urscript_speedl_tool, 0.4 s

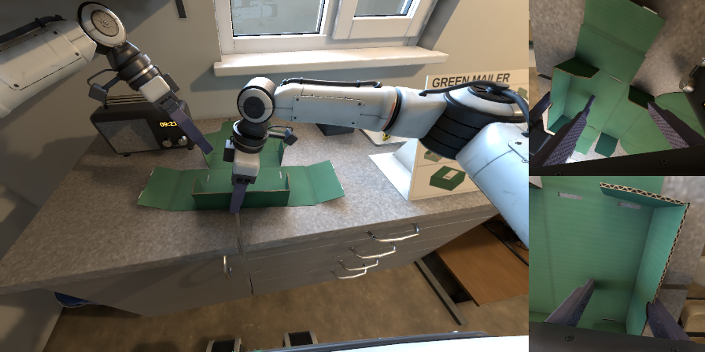R -76 390 298, -26 97 -3, 5 -2 -100, 80. L -172 294 401, 43 90 0, -55 26 80, 111. Base. Head -5 47. Camera 408, 0 73 68, 100 0 0

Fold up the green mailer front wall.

speedl(in_tool([0.000, 0.000, 0.000, 0.00, 0.00, 0.00]), a=5) # right
rq_move(96) # right
speedl(in_tool([-0.010, 0.057, 0.069, -0.22, 0.54, 1.07]), a=5) # left
rq_move(3) # left
set_base([0.000, 0.000, 0.000])
set_head([0.00, 0.00])
